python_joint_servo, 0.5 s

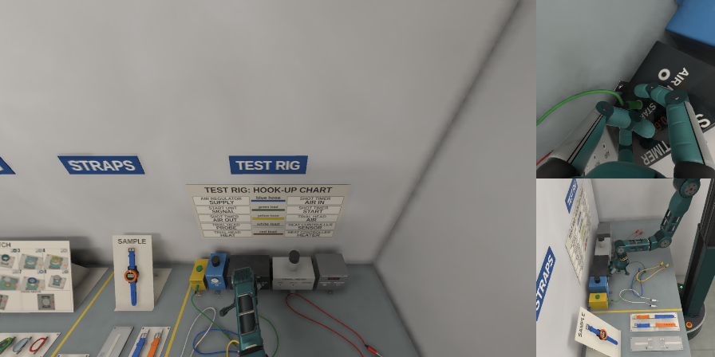R joints -13 11 89 2 -106 13, 499 84 834, 55 0 -84, 84 0 55, 35, tips 0 30 107, 21 12 151, -21 12 151. Torso joints 753. Base. Head 0 33. Camera 119 0 1668, 84 0 -55, 0 -100 0
arm.servo_j([-0.232, 0.185, 1.548, 0.028, -1.845, 0.234])
arm.gripper.move(0.035)
arm.move_thumb(0.000, 0.030, 0.107)
arm.move_index(0.021, 0.012, 0.151)
arm.move_middle(-0.021, 0.012, 0.151)
torso.move(0.753)
base.move(0.000, 0.000, 0.000)
head.move(-0.001, 0.579)

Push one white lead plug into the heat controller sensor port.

arm.servo_j([-0.311, -0.058, 1.925, -0.026, -1.785, 0.301])
arm.move_thumb(0.000, 0.029, 0.106)
arm.move_index(0.021, 0.012, 0.152)
arm.move_middle(-0.021, 0.012, 0.152)
